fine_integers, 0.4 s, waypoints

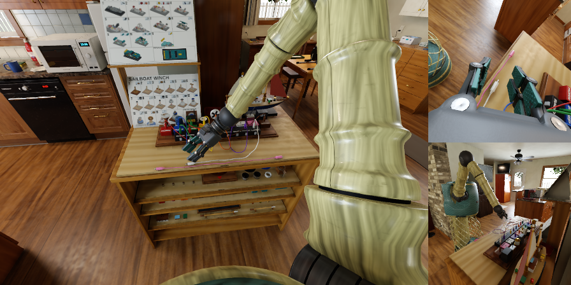R 662 -229 98, 12 75 -65, 99 -3 15, 46. Base. Head -29 39. Camera 125 -43 620, 67 -38 -64, -49 -87 0
66228,-22936,9836,-17207,-17913,-9476,4649,0,0,0,-5144,6887

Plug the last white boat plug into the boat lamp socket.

66365,-23094,9564,-17170,-17710,-9667,3249,1,-3,-1,-5148,6879
